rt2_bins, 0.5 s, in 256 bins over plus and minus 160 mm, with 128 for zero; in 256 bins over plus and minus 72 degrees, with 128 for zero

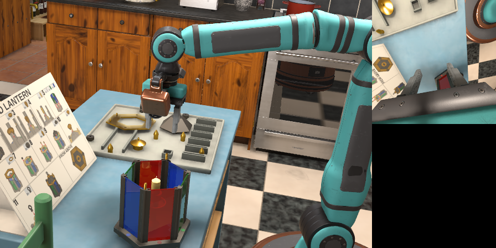R 577 -82 196, 1 3 -100, -91 42 0, 63. Camera 789 1118 731, -21 -89 -39, -98 19 8

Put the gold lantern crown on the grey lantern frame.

0 136 34 108 129 127 130 109
